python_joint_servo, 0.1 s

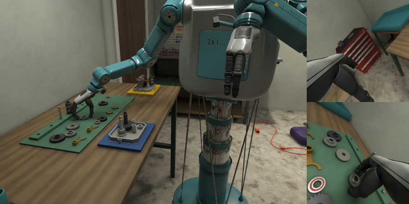R joints -23 34 30 92 20 -51 36, 277 -620 23, 1 -1 -100, 63 -78 1, 47, tips 15 16 125, 24 78 125, 6 78 125. L joints 63 18 -54 115 32 -111 63, 468 66 316, 0 0 -100, -100 0 0, 96, tips 15 12 123, 21 -106 124, 4 -106 125. Torso joints 420. Base. Camera 1014 95 471, -85 -38 -37, -40 91 -2
right.servo_j([-0.405, 0.589, 0.518, 1.599, 0.345, -0.888, 0.635])
right.gripper.move(0.047)
right.move_thumb(0.015, 0.016, 0.125)
right.move_index(0.024, 0.078, 0.125)
right.move_middle(0.006, 0.078, 0.125)
left.servo_j([1.103, 0.322, -0.948, 2.003, 0.550, -1.938, 1.101])
left.gripper.move(0.096)
left.move_thumb(0.015, 0.012, 0.123)
left.move_index(0.021, -0.106, 0.124)
left.move_middle(0.004, -0.106, 0.125)
torso.move(0.420)
base.move(0.000, 0.000, 0.000)

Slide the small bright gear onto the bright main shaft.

right.servo_j([-0.405, 0.589, 0.518, 1.599, 0.345, -0.886, 0.635])
right.gripper.move(0.038)
right.move_thumb(0.015, 0.021, 0.125)
right.move_index(0.024, 0.073, 0.125)
right.move_middle(0.006, 0.073, 0.125)
